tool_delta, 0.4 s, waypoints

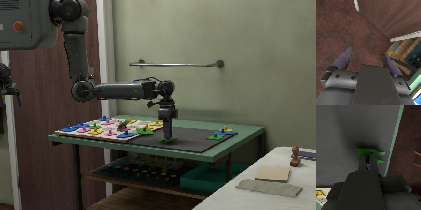R 30 456 2002, 0 100 0, -36 0 -93, 12. L -818 372 2508, 1 91 42, 100 0 -3, 94. Base. Camera 503, 0 16 99, 100 3 0

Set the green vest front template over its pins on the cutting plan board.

R428438468500500434488 L500500500 B500500500
